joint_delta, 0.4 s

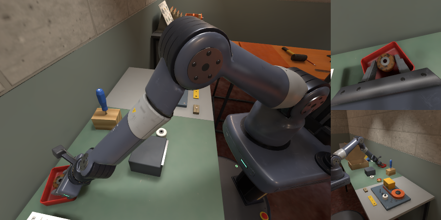R joints -7 72 63 -94 15 -72, 768 29 23, 71 -17 -68, -23 -97 0, 52. Torso joints 541. Base. Camera 485 276 534, -15 -72 -68, -98 17 3

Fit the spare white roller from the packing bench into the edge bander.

R501483507536499462499
